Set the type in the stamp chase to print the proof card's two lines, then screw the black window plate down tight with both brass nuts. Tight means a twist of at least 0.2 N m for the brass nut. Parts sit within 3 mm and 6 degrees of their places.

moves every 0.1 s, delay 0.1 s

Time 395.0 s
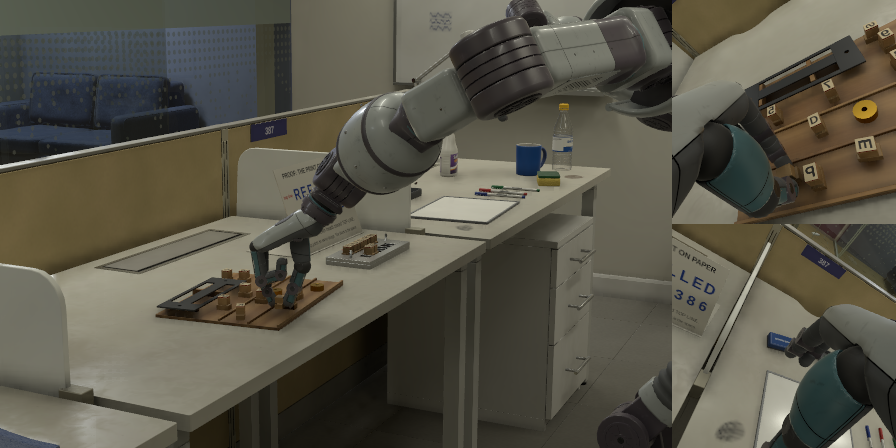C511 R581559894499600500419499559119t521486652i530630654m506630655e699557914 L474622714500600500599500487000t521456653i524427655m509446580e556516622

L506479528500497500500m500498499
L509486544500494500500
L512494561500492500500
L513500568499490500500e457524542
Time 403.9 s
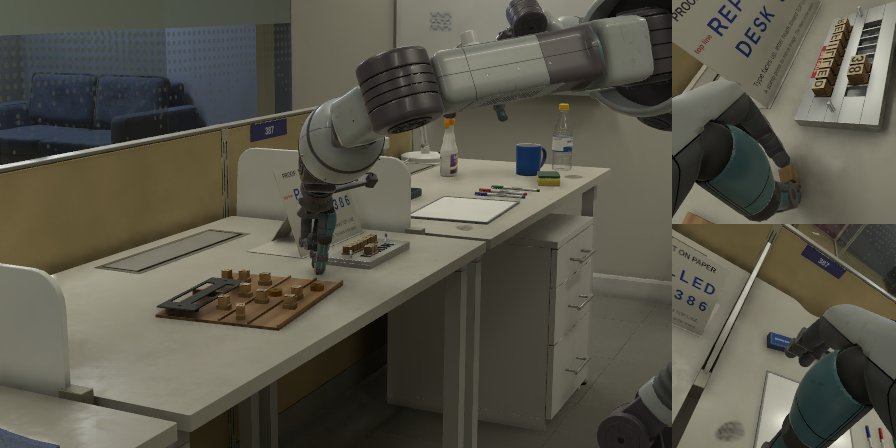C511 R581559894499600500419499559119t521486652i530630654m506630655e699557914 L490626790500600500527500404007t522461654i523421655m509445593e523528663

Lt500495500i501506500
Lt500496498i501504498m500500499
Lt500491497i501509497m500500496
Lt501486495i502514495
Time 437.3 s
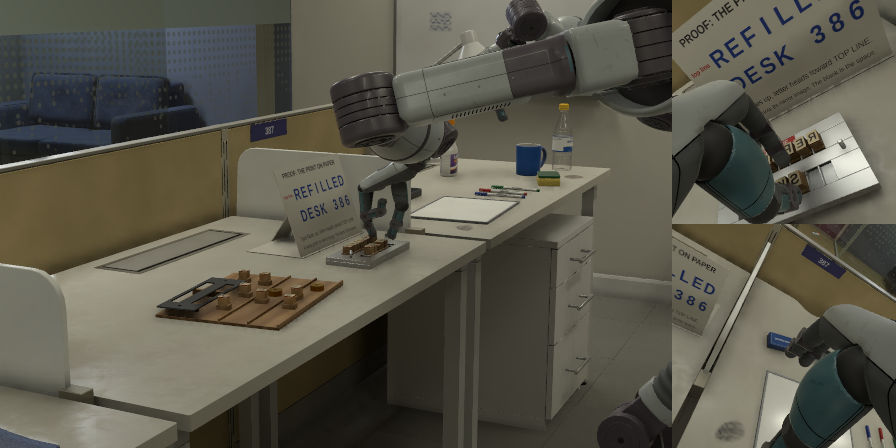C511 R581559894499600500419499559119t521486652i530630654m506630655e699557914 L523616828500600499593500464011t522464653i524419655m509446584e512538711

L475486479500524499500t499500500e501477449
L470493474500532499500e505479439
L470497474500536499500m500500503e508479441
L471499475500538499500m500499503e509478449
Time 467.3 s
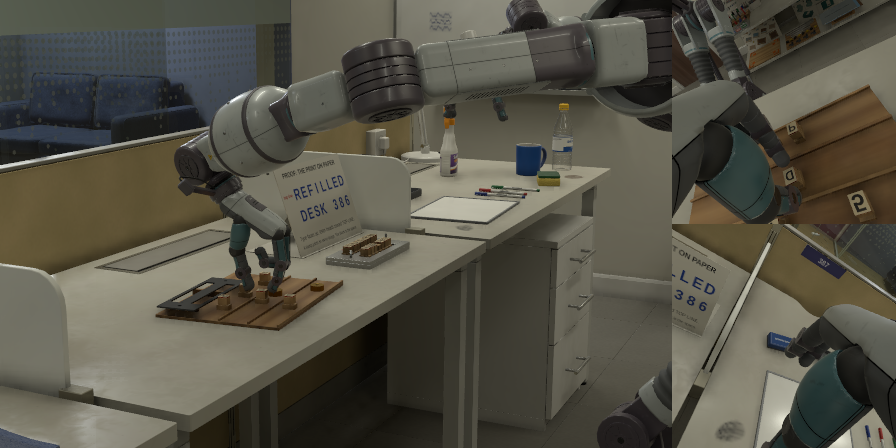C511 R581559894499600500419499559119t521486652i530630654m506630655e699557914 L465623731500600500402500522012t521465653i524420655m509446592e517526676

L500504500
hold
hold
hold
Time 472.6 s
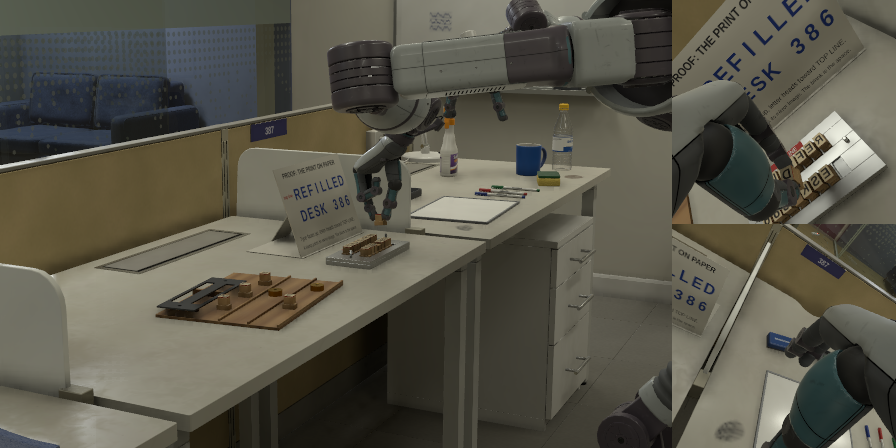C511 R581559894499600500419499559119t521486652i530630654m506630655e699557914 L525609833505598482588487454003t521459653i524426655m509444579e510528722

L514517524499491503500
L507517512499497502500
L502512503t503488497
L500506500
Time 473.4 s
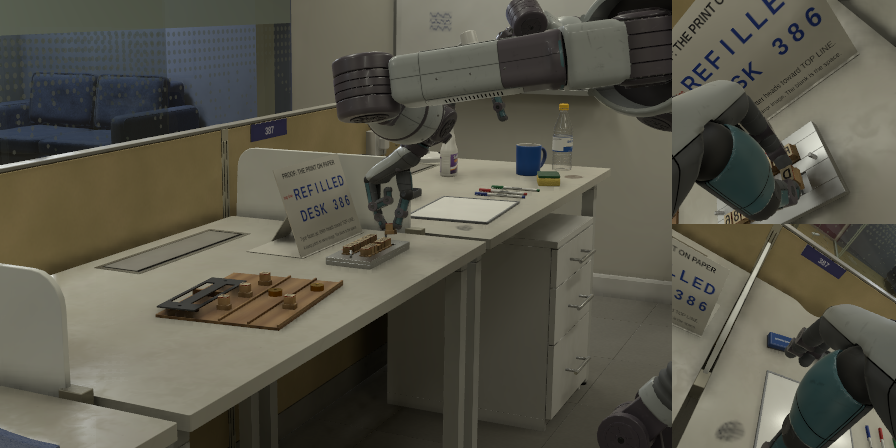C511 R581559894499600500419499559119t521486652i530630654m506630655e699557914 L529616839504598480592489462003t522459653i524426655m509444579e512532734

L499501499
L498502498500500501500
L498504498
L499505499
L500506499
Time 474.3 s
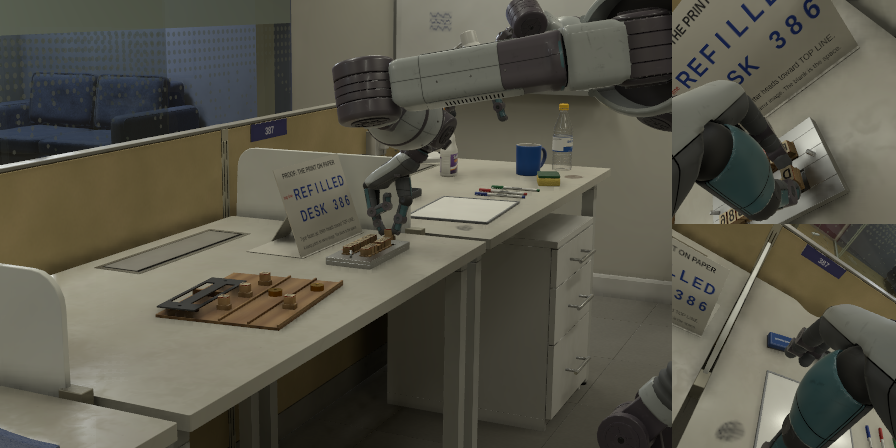C511 R581559894499600500419499559119t521486652i530630654m506630655e699557914 L528619838503598480592489462003t522459653i524426655m509444579e512535733

L500505500
L500504501
L500503503e500498504
L500502502504500501500
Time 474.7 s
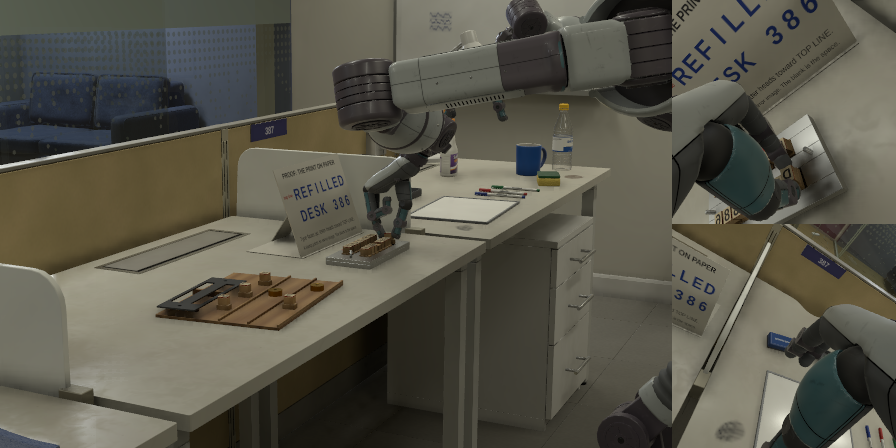C511 R581559894499600500419499559119t521486652i530630654m506630655e699557914 L528621839503598480592489462003t522459653i524426655m509444579e512535734

L500502498509499502500
L500502495511499502500
L500503494511500500500
L499502496509500499500
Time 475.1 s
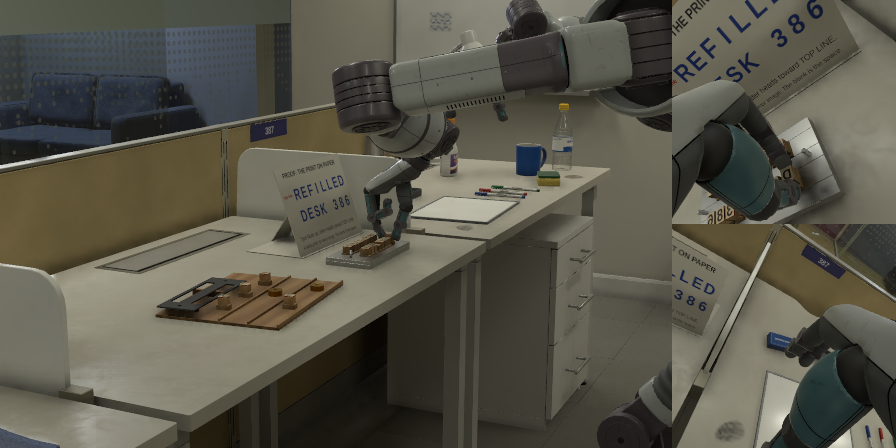C511 R581559894499600500419499559119t521486652i530630654m506630655e699557914 L528622838501600491592496462003t522459653i524426655m509444579e512537727

L500502498
L500501499502500499500
hold
hold
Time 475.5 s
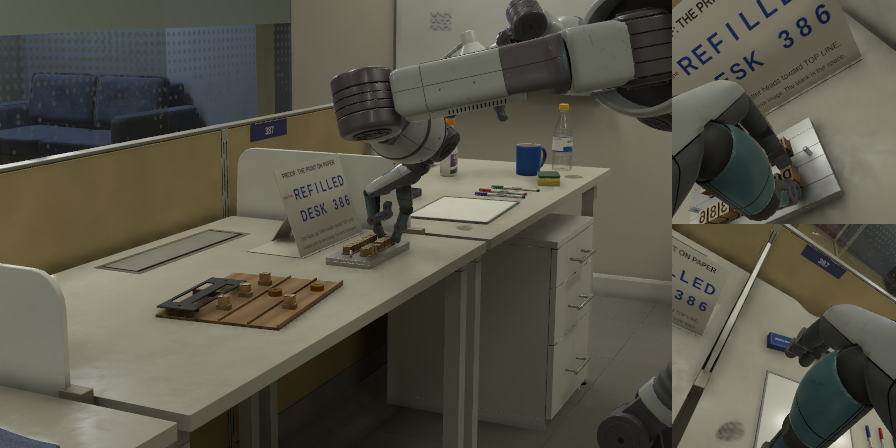C511 R581559894499600500419499559119t521486652i530630654m506630655e699557914 L528623838503600498592497462003t522459653i524426655m509444579e512539723

Li501511496
Lt501494498i501506498
Lt500501500i501500500
Li501500500
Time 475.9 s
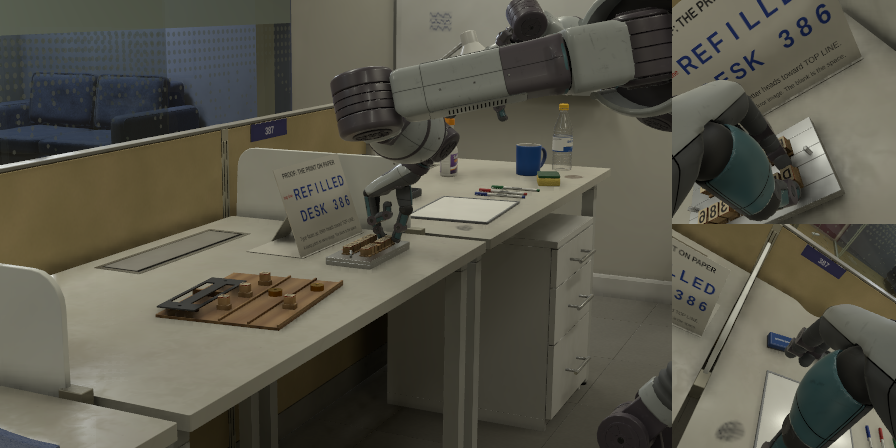C511 R581559894499600500419499559119t521486652i530630654m506630655e699557914 L528623838503600498592496462004t522460653i524426655m509444579e512539723

Lt500501500i500499500
hold
Lt500501500i499499500
Lt500504500i499496500
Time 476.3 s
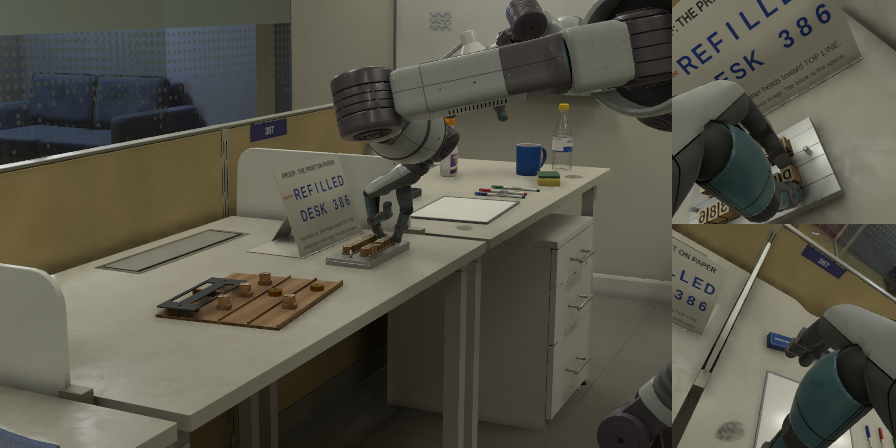C511 R581559894499600500419499559119t521486652i530630654m506630655e699557914 L528623838503600498592496462007t522461653i525424655m509444579e512539723

hold
Lt500502500m500500502
Lm500501505
L500500500i500498500
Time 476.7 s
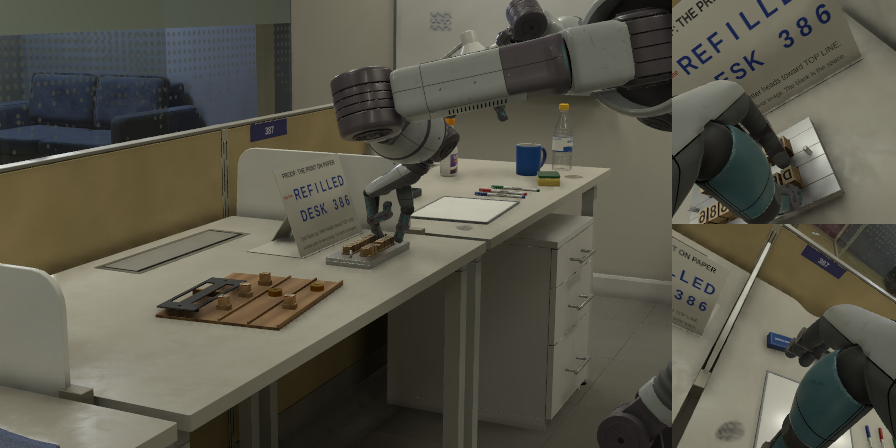C511 R581559894499600500419499559119t521486652i530630654m506630655e699557914 L528623838503600498592497462011t522465653i524421655m509445580e512539723

L501500500m500500502
hold
Li499498500
hold
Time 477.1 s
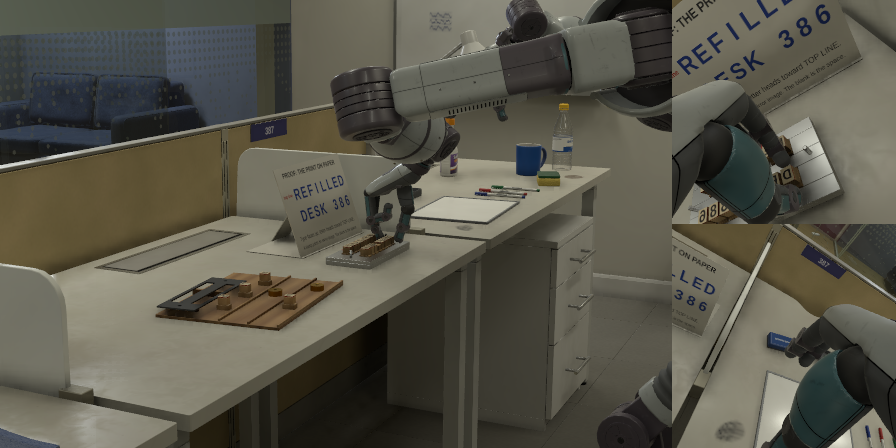C511 R581559894499600500419499559119t521486652i530630654m506630655e699557914 L528623837503600498592497462012t522465653i524420654m509445583e512539723

hold
hold
L500499500i500499501
L500494500
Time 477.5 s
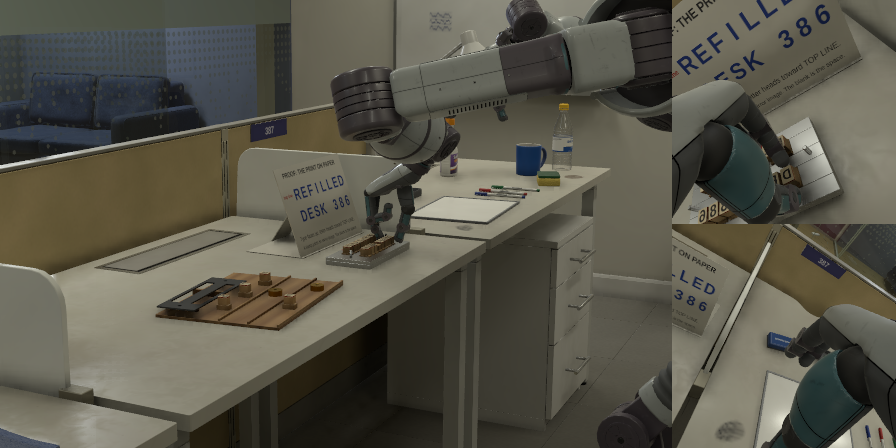C511 R581559894499600500419499559119t521486652i530630654m506630655e699557914 L528623838503600498592497462012t522465653i523420654m509445583e512539723

L499487499e498491498
L497478497i500501500m500500503e497485494
L493473491m500499504e497483487
L482475479m499498505e497483472
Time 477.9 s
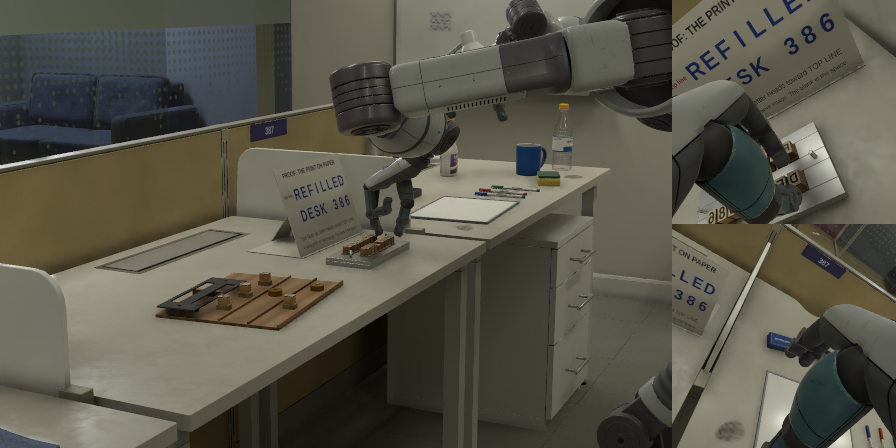C511 R581559894499600500419499559119t521486652i530630654m506630655e699557914 L528616837503600498592497462012t522465653i523419655m509445584e511534720

L470483466500500500500m500500503e498486456
L460492455m500500503e501488443
L454498449501499500500e505490438
L453502446m500500502e509492437
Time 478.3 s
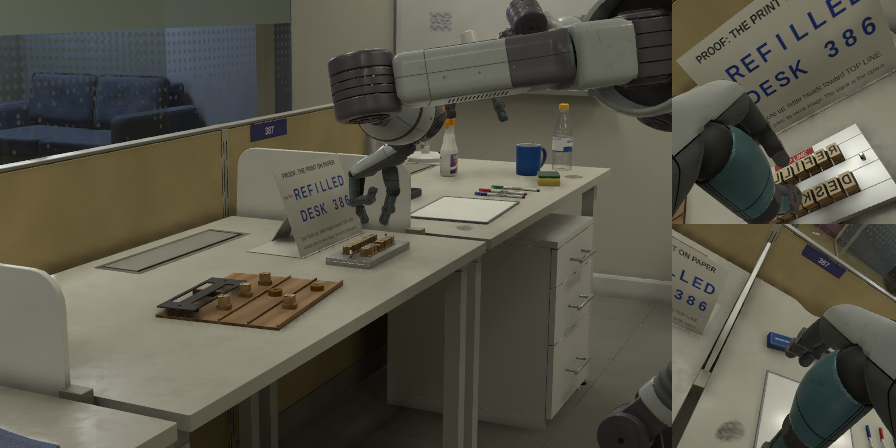C511 R581559894499600500419499559119t521486652i530630654m506630655e700557914 L515610822502600498592497462012t522465653i523419655m509444589e511528700

L453504446500499501500m500500502e511492440
L453503447e514493443
L453503447m500501502e516493446
L452503446501499500500e518493449
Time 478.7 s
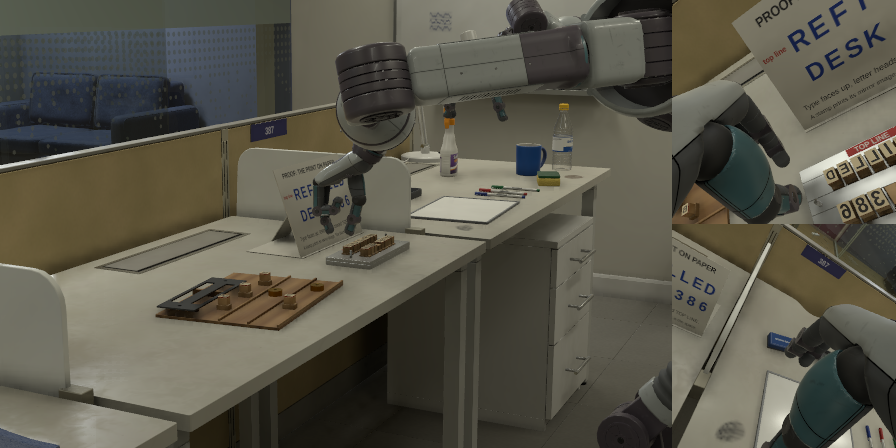C511 R581559894499600500419499559119t521486652i530630654m506630655e700557914 L496611801502600498593498462012t522465653i523419655m509444591e517526677

L452504445e519494453
L453503447501499501500e519494458
L453503447m500500501e518494464
L453504447e518494466
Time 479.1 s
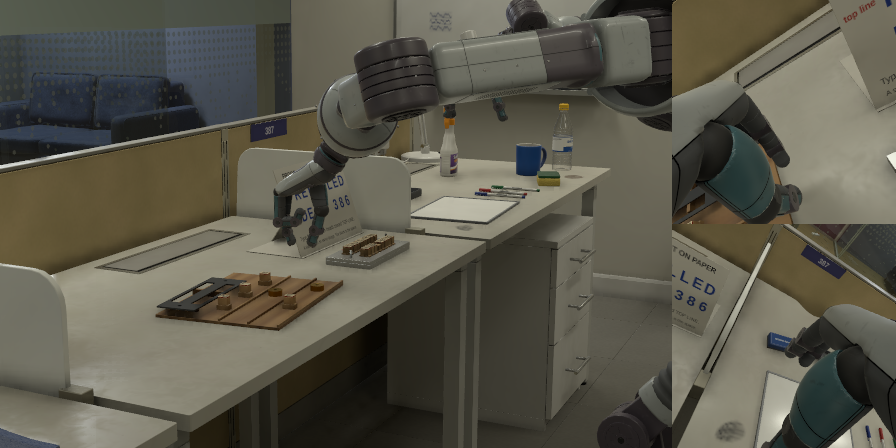C511 R581559894499600500419499559119t521486652i530630654m506630655e700557914 L477613779501600499593499463012t522465653i523419655m509445592e524523659

L453503446500499501500
L453503446
L454504446
L455503449501499501500e512495482
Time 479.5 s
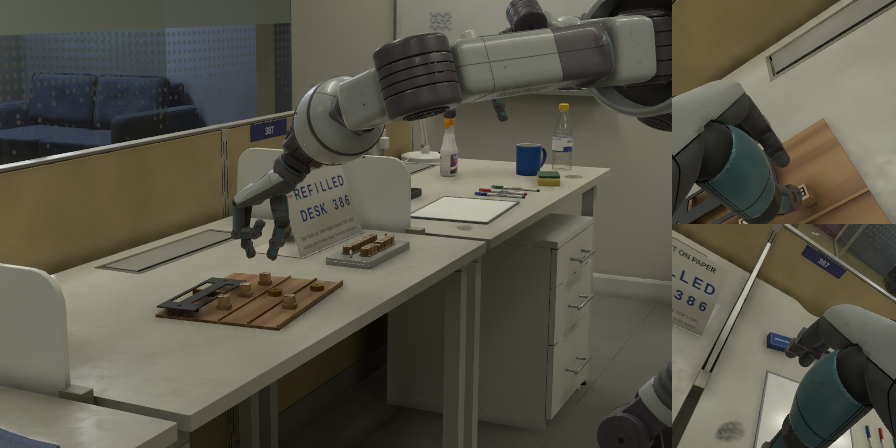C511 R581559894499600500419499559119t521486652i530630654m506630655e699557914 L458614757501600499593499464012t522465653i523419655m509445593e531522648

L458502453
L464502460
L472502467
L481501478
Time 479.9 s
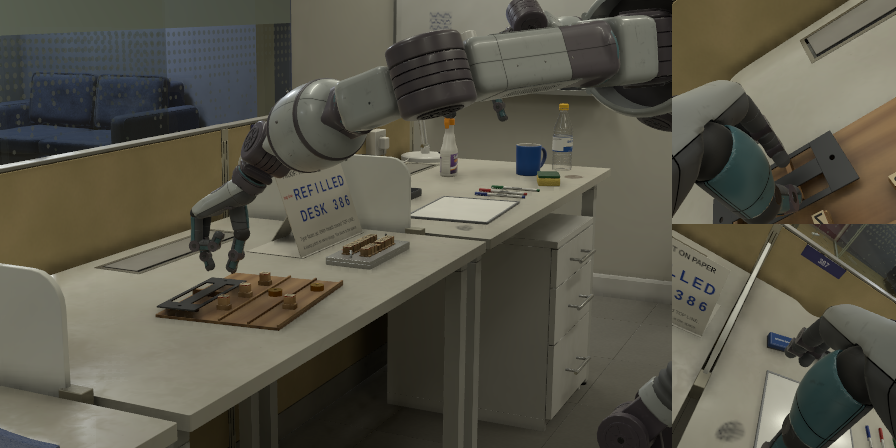C511 R581559894499600500419499559119t521486652i530630654m506630655e699557914 L442616740500600500594500465012t522465653i523419655m509445593e534521644

L488500487
L495501494
L498500498
hold
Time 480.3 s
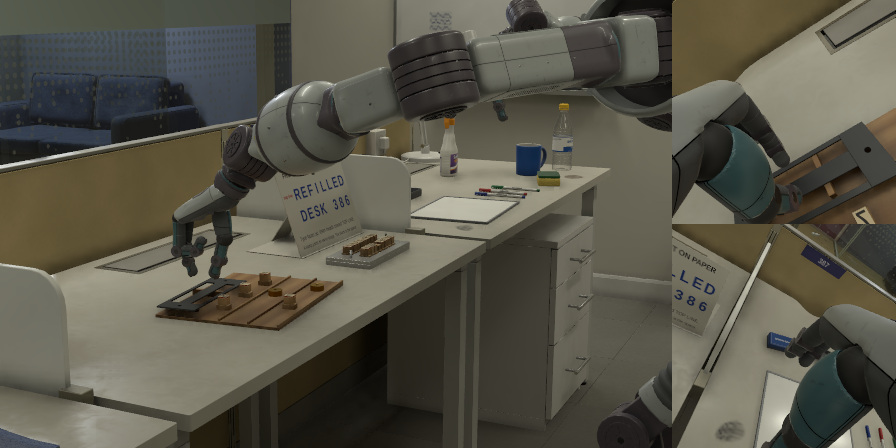C511 R581559894499600500419499559119t521486652i530630654m506630655e699557914 L437616734500600501594500465012t522465653i523419655m509445593e534521644

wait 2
Li500499500
Lt499506501i500492501m499500504
Lt499520503i499477502m499497523
Lt500533502i503463501m497472550
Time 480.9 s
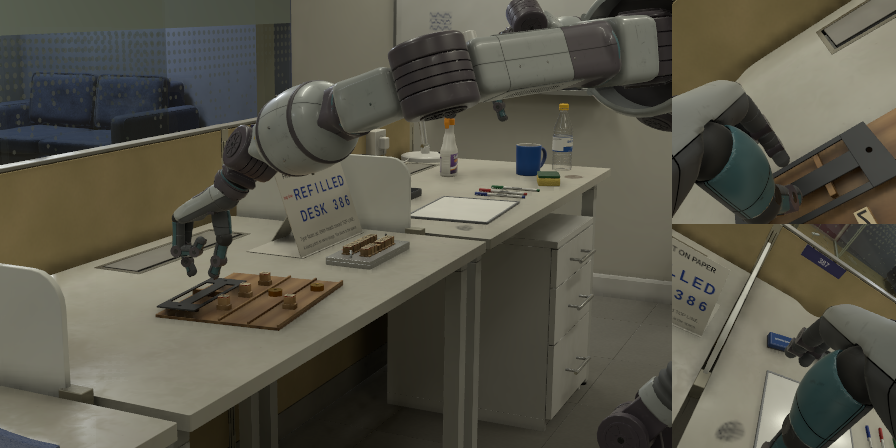C511 R581559894499600500419499559119t521486652i530630654m506630655e699557914 L437616734500600500594500465017t521467654i523415656m508446596e534521644

Lt500541498i506462498m496434554
Lt501531496i507474496m498437535
Lm501455511
Lt500506498m501479500
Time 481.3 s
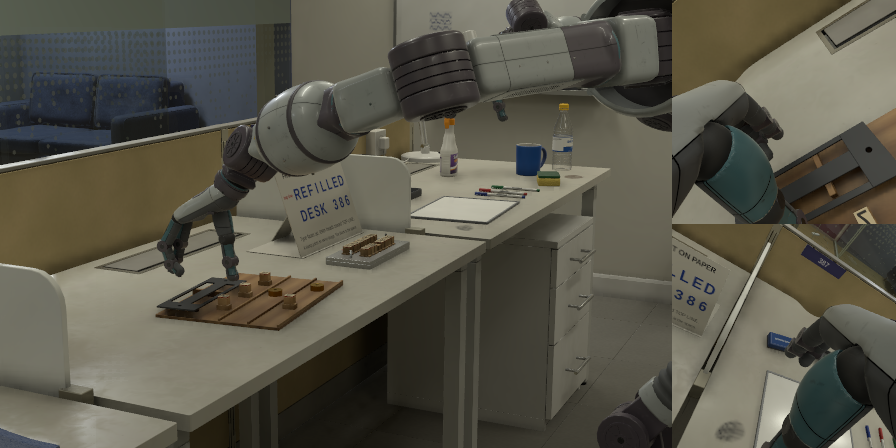C511 R581559894499600500419499559119t521486652i530630654m506630655e699557914 L437616734500600500594500465111t521510653i529373655m505384655e534521644

hold
Lt500499500i500502500m500502499
L500502500t500496501i500506501m500509500
L500504501t500492501i500508501m500512500
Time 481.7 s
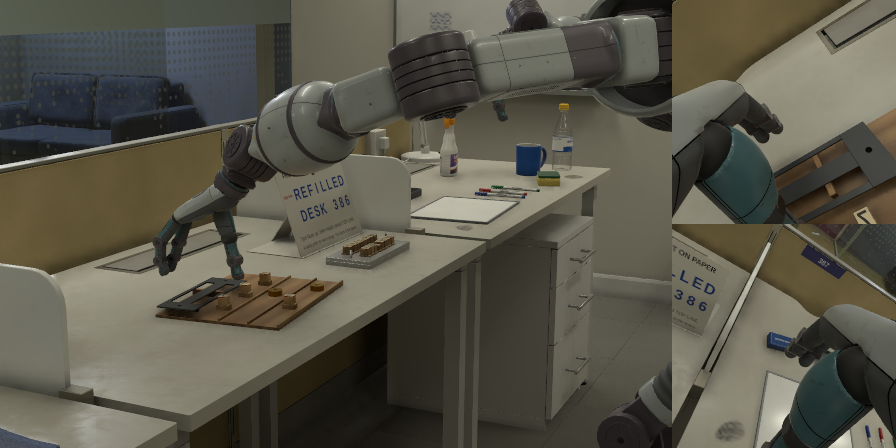C511 R581559894499600500419499559119t521486652i530630654m506630655e699557914 L437616734500600500594500465119t522513652i530372654m506373654e534521644

L501506501t500490501i500509500m500511500
L501506501500499500500t500489500i500510500m500505500
L501505501t500494500i500504500m500505500
L500505501t500495500i500504500
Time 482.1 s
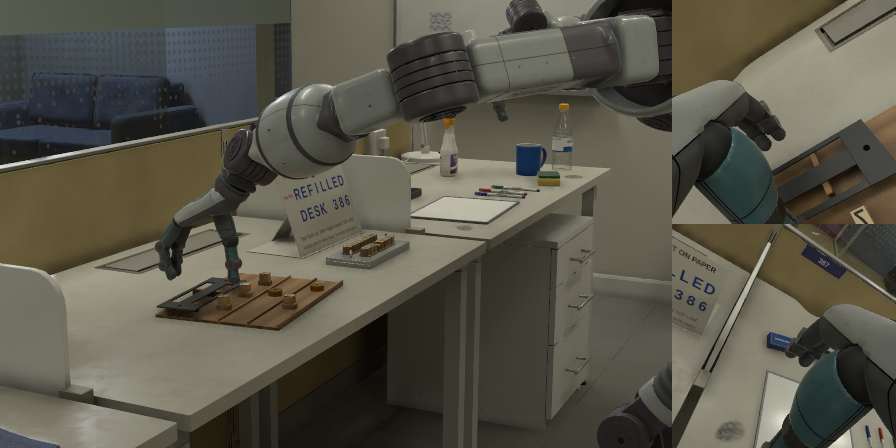C511 R581559894499600500419499559119t521486652i530630654m506630655e699557914 L437618735500600500594500466095t522500653i530385655m506385654e534522645

L500508500t500497500m500502500
L500512500t500492501i500506500m500502500
L500514500t500498500i500502500m500501500
L500512500
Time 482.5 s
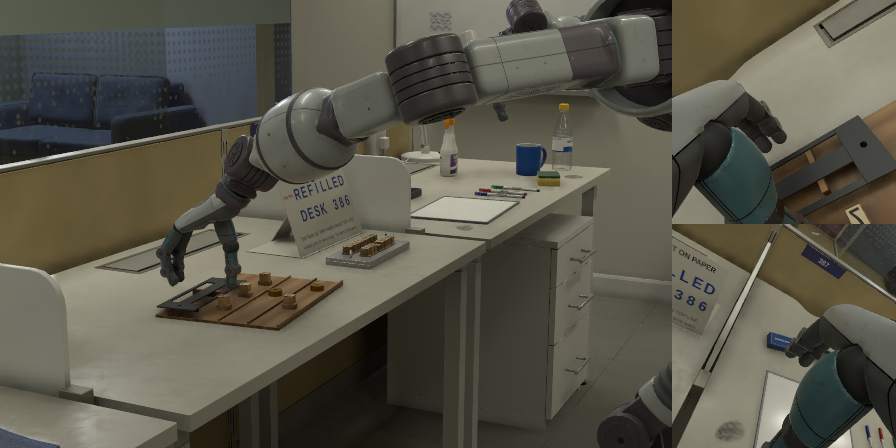C511 R581559894499600500419499559119t521486652i530630654m506630655e699557914 L438622735500600500594500466086t522495653i530389655m506388654e533523646

L500510500
L500508500
L500505500
L500502500
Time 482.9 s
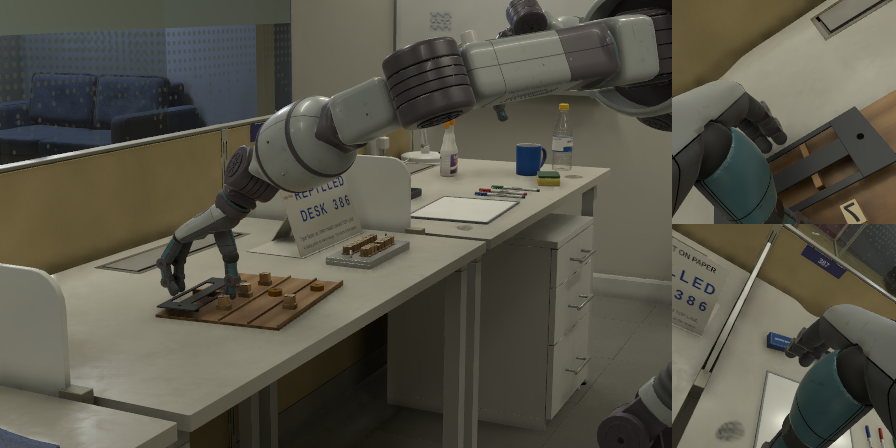C511 R581559894499600500419499559119t521486652i530630654m506630655e699557914 L438626735500600500594500466087t522496653i530389655m506388654e532524647

hold
hold
Lt500496500i500503500m500504500
Lt500493500i500507500m500507500
Lt500494500i500505500m500505500
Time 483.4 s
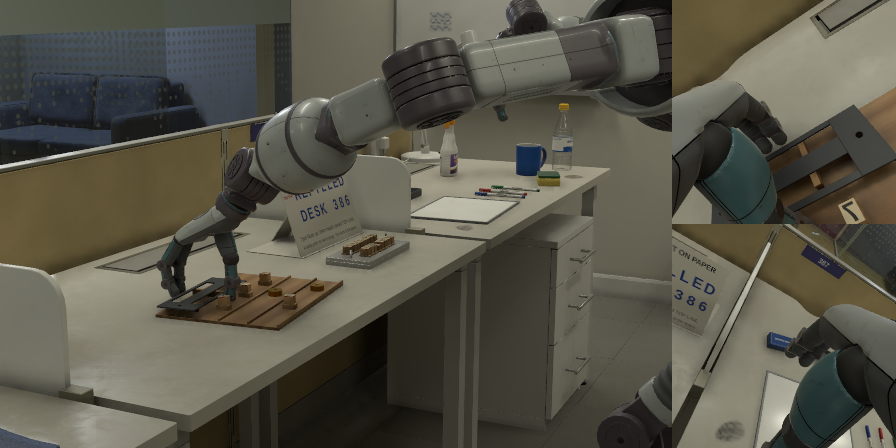C511 R581559894499600500419499559119t521486652i530630654m506630655e699557914 L438626735500600500594500466080t522493653i529392655m506392654e532524647

Lt500495500i500505500m500505500
Lt500495500i500505500m500505500
Lt500499500i500501500m499500500
Lt500493500i500503500m500501500
Lt500486500i500507500m500503500
Lt500482499i500511499m500505499
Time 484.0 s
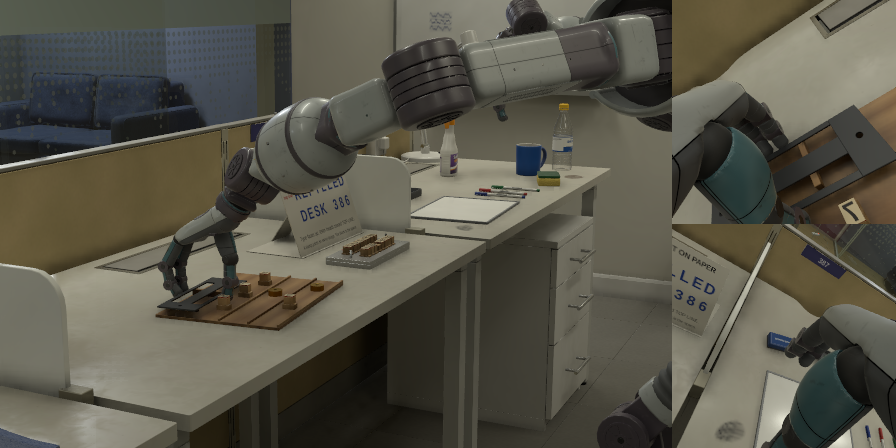C511 R581559894499600500419499559119t521486652i530630654m506630655e699557914 L438626735500600500594500466072t522488653i529396655m506395655e532524647

Lm500506499
Lt501482498i500513499m500508499
hold
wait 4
L500497500
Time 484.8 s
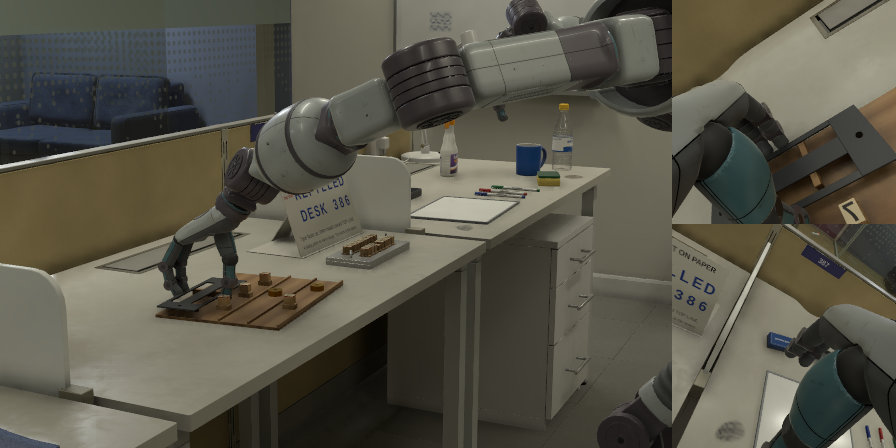C511 R581559894499600500419499559119t521486652i530630654m506630655e699557914 L438626735500600500594500466071t522487653i530397654m506396654e532524647

L500493500t501483499i500511500m500506499
L502486503e500493499
L507480508
L515478518500501500500
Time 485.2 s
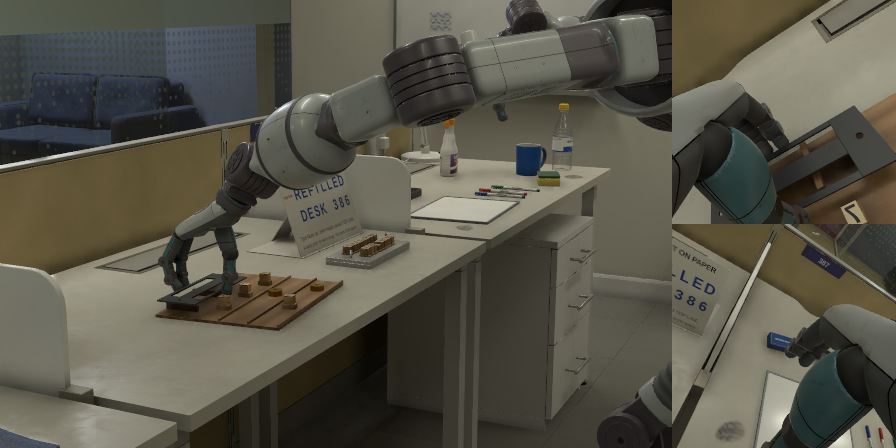C511 R580559894499600500419499559119t521486652i530630654m506630655e699557914 L438621736500600501594501466071t522487653i530397655m506396654e533522646

L526483528
L533488538
L536493542500501500500
L537497543500502499500e491500513
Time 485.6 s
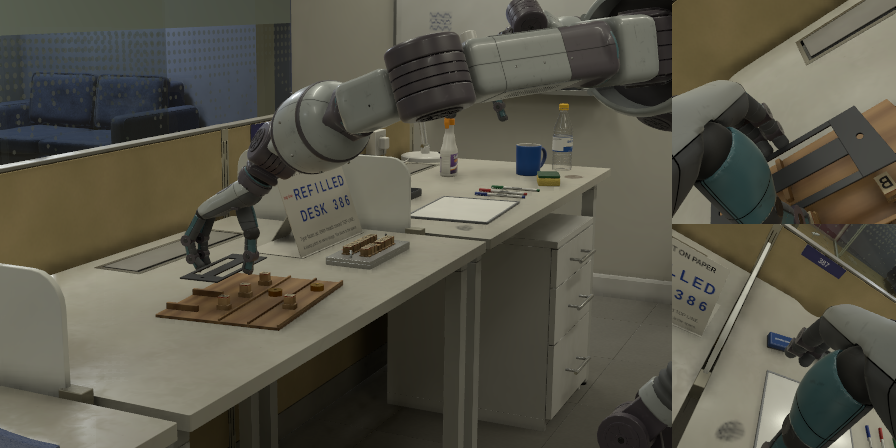C511 R581559894499600500419499559119t521486652i530630654m506630655e699557914 L450615750499600500594501465071t522488653i530397655m506396654e532522647

L537498544500502499500e489500516
L537497544500502499500e488501518
L538499544e488504519
L538497543500502500500e487502522
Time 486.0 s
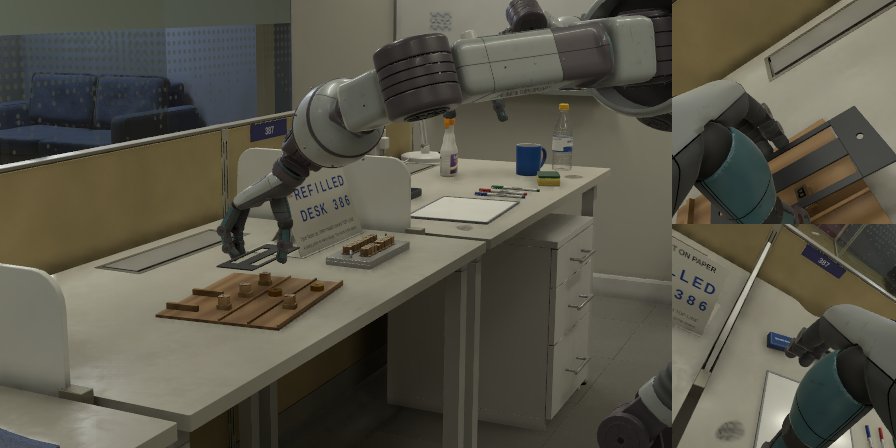C511 R581559894499600500419499559119t521486652i530630654m506630655e699557914 L466615767500600500593500463071t522488653i530397655m506396654e528523653

L538498544
L538498543500502499500
L538498544500502499500
L538498544e485505533
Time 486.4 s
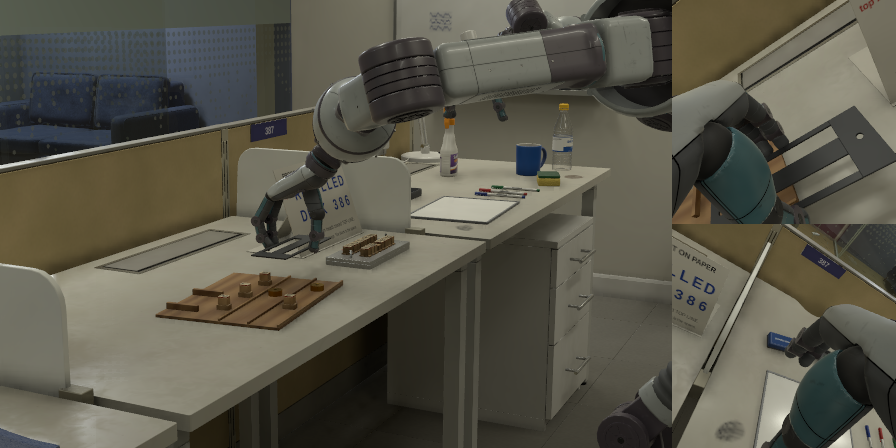C511 R581559894499600500419499559119t521486652i530630654m506630655e699557914 L481614785500600500592500460071t522488653i530397655m506396654e522525664

L538498544500502500500e485504536
L538498544e485503539
L538499543500502499500e486505541
L538498544500502499500
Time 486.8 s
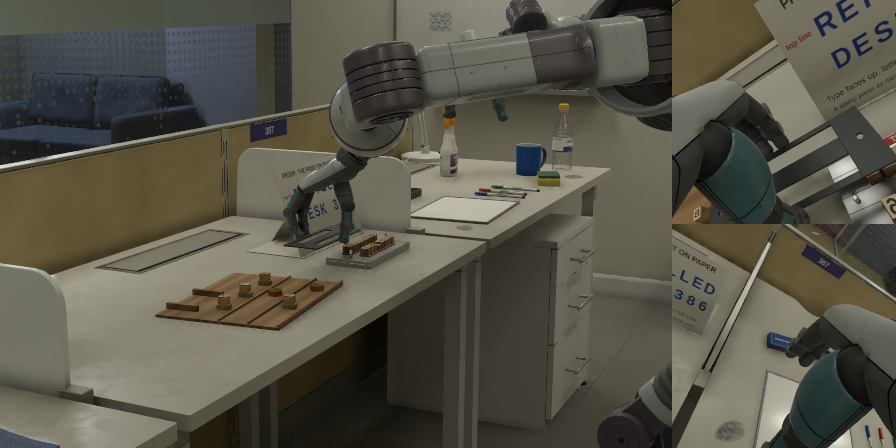C511 R581559894499600500419499559119t521486652i530630654m506630655e699557914 L496613803501600500591500458071t522488653i530397655m506396654e516527679

L537498543
L537500542500502500500e491508546
L535504540e492506545
L529508534
